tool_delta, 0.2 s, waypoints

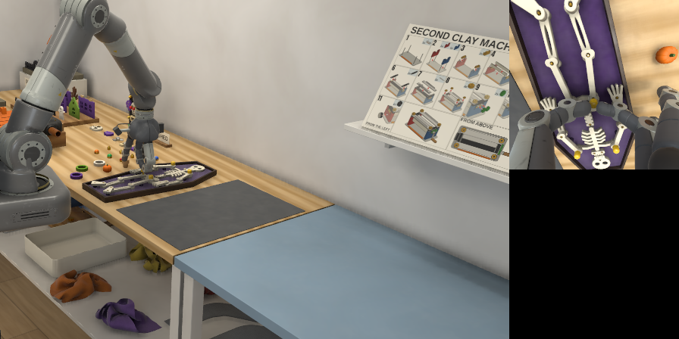R -311 743 2015, 0 100 0, -46 0 89, 7, tips 0 -17 158, 30 111 167, 0 14 160, -30 111 167. Base. Camera 786, 3 34 94, 100 -7 0

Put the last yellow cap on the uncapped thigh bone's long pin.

R500499502500500500493t500503499i500500500m500496498r500500500 B500500500
